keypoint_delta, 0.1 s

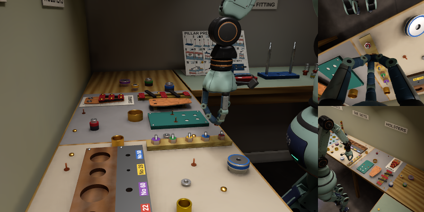R 171 298 721, 0 100 -1, -74 -1 -68, 0, tips 0 -9 146, 6 4 146, -7 4 146. Base. Camera 379, 0 33 94, 100 0 0

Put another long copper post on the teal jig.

R490501553497500499503500505t500504499i494496497m505497497 B500500500
